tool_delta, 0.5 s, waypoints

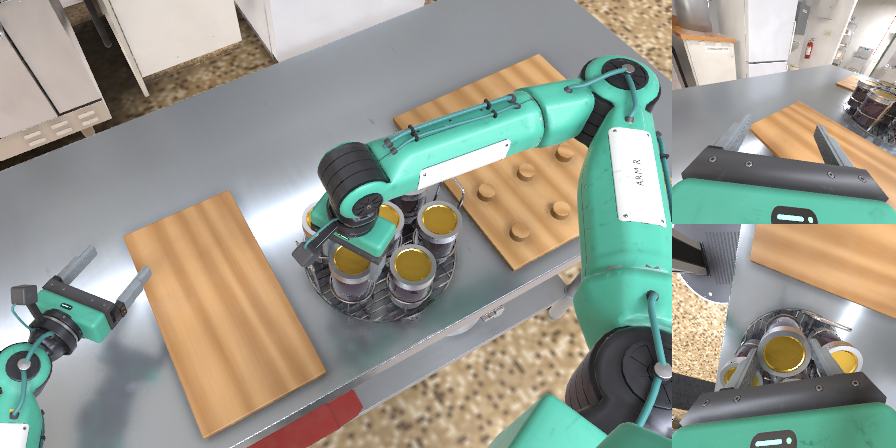R 8 759 394, -1 100 0, -85 0 53, 73. L -367 785 401, 35 24 90, 93 0 -37, 92. Base. Camera 882, -2 86 52, 100 2 0

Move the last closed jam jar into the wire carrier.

R500499521500500500511 L500500500 B500500500
